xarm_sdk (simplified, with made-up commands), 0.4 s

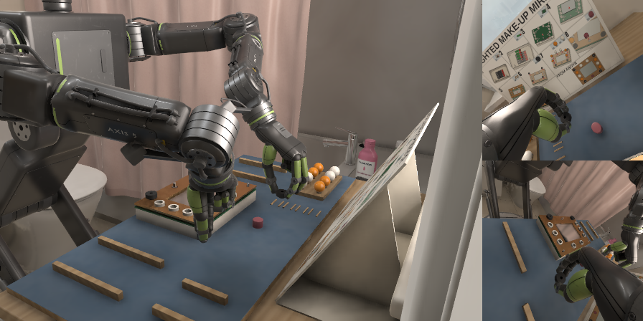R 552 -171 80, 1 1 -100, -55 84 0, 16, tips 15 33 124, 24 63 125, 6 64 125, -10 41 57, -22 42 51. L 598 43 87, 1 -3 -100, -100 -2 -1, 16, tips 15 -33 124, 24 -64 125, 6 -63 125, -10 -41 57, -21 -40 52. Base. Camera 894 -661 423, -46 82 -34, 87 50 3
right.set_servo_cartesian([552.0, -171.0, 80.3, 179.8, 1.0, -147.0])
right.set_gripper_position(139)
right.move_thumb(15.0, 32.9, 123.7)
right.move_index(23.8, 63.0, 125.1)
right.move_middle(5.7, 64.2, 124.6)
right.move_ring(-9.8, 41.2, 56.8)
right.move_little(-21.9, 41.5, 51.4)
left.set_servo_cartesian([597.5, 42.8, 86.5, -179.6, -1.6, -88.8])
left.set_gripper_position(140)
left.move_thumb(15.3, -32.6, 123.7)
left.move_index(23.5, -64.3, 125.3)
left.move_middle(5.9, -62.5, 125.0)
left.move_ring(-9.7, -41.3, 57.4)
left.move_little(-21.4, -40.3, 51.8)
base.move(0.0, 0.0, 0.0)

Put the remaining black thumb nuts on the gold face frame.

right.set_servo_cartesian([519.9, -131.4, 91.5, 179.6, 4.6, -107.8])
right.set_gripper_position(5)
right.move_thumb(17.1, 52.7, 116.7)
right.move_index(22.5, 52.3, 121.3)
right.move_middle(5.4, 54.2, 120.2)
right.move_ring(-10.7, 42.4, 55.7)
right.move_little(-21.7, 41.8, 50.5)
left.set_servo_cartesian([515.5, 83.3, 92.3, -180.1, -6.5, -56.6])
left.set_gripper_position(8)
left.move_thumb(17.3, -51.5, 116.6)
left.move_index(22.5, -53.9, 122.1)
left.move_middle(5.7, -53.6, 121.5)
left.move_ring(-10.1, -42.4, 55.6)
left.move_little(-21.5, -41.7, 50.4)
base.move(0.1, 0.0, 0.0)
